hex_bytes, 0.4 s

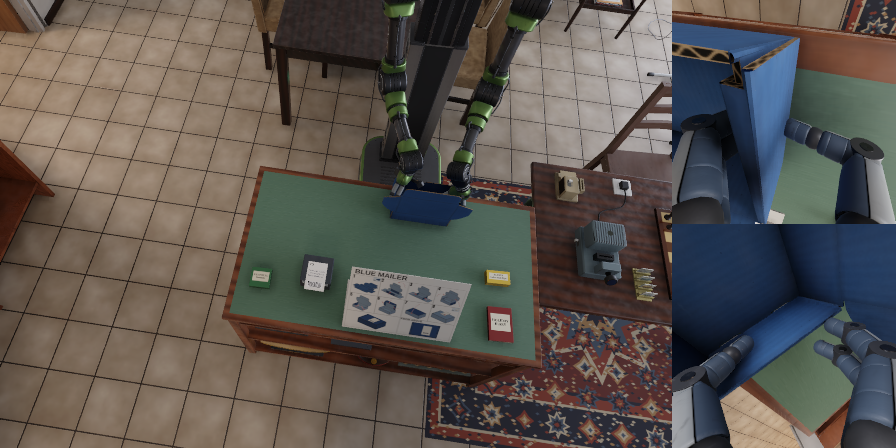R 336 1729 947, -26 89 -39, -40 -46 -79, 68, tips 0 -41 143, 12 49 146, -12 39 143. L 577 1788 933, -25 96 -13, 96 23 -15, 2, tips 0 7 124, 12 -12 129, -12 -13 129. Base. Camera 1797, 5 90 43, 100 -5 0

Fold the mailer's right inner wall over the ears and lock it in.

80D7BB8487ED7FE7B17F78008008008008008008008008008048007FD800800800FFF800800800800800800800800800800800800
